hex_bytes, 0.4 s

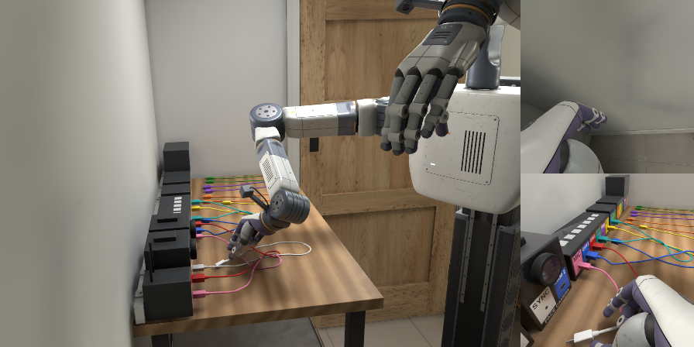R -85 509 1012, -59 80 -9, -15 0 99, 19, tips 15 23 125, 15 71 126, 7 43 74, -10 40 66, -21 39 60. L 199 118 546, 0 100 0, 77 0 64, 96, tips 15 12 123, 21 -106 124, 4 -106 125, -13 -107 122, -28 -104 102. Base. Camera 551, -1 29 96, 100 2 0

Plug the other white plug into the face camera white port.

8797F487B9F37FF55ECDE800800800800800800800800800800800800800800800800800800800800800000800800800800800800800800800800800800800800800800800800
